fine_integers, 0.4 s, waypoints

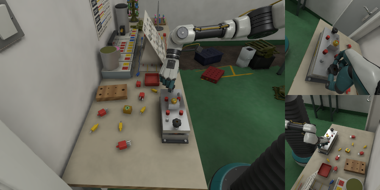R 405 -491 86, 0 -1 -100, 61 79 0, 15, tips 17 26 106, 18 67 107, 6 45 63, -10 43 56, -22 41 51. Base. Camera 696 -2 550, -22 -71 -67, -94 33 -4
40468,-49103,8631,10183,29645,-98,1504,1744,2583,10617,1789,6696,10750,647,4479,6303,-993,4279,5573,-2174,4136,5109,0,0,0

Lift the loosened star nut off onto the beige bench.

40650,-48936,8614,3817,31204,68,3,1695,3175,10341,1938,5668,10415,648,4487,6305,-1005,4314,5550,-2106,4053,5165,-12,-2,-4
